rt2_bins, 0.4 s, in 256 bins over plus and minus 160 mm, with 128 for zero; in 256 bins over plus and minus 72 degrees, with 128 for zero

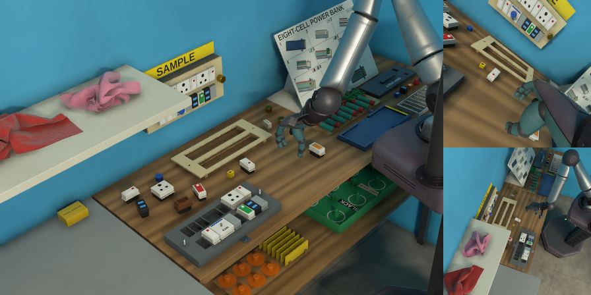R 410 224 88, 0 1 -100, 99 15 1, 57, tips 14 11 124, 24 83 125, 6 83 125, -10 40 65, -22 39 59. Base. Camera -805 1108 1148, 72 -39 -57, -50 -86 -5

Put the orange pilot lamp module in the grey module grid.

0 142 57 122 128 128 128 102 128 128 128 128 128 128 128 128 128 128 128 128 128 128 128 128 128 128
